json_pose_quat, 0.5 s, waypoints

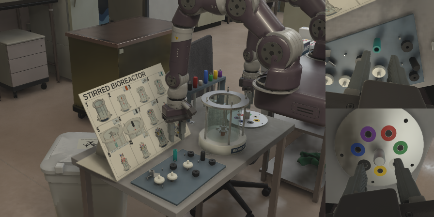R 389 -284 80, 0 0 -100, 30 -95 0, 45. L 403 209 103, 0 -1 -100, -46 -89 1, 30. Base. Camera -407 1241 782, 59 -70 -40, -76 -65 0
{"right": {"position": [0.389, -0.284, 0.080], "rotation": [0.000, 0.988, 0.154, -0.001], "gripper": 0.045}, "left": {"position": [0.403, 0.209, 0.103], "rotation": [0.004, 0.971, -0.239, -0.002], "gripper": 0.030}, "base": [0.000, 0.000, 0.000]}

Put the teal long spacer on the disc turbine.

{"left": {"position": [0.403, 0.214, 0.053], "rotation": [0.001, 0.971, -0.238, 0.001]}}
